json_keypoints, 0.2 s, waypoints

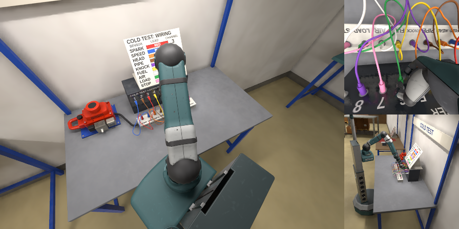R 532 -384 125, 53 -78 -33, 10 45 -89, 2, tips 18 34 106, 18 57 108, 6 45 63. Base. Head -46 54. Camera -10 120 849, 42 -42 -80, -71 -70 0
{"arm": {"points": [468.4, -290.5, 164.3, 531.1, -389.1, 134.6, 533.3, -379.1, 114.7], "thumb": [18.2, 33.9, 106.2], "index": [18.4, 57.3, 108.2], "middle": [6.1, 45.3, 63.0]}, "base": [0.0, 0.0, 0.000], "head": [-0.795, 0.936]}

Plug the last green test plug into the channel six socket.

{"arm": {"points": [473.9, -293.0, 166.2, 536.4, -391.2, 135.3, 538.4, -382.3, 117.5], "thumb": [19.2, 50.8, 96.1], "index": [22.1, 41.0, 97.4], "middle": [6.2, 44.4, 62.6]}, "base": [0.2, 0.0, 0.000], "head": [-0.794, 0.936]}
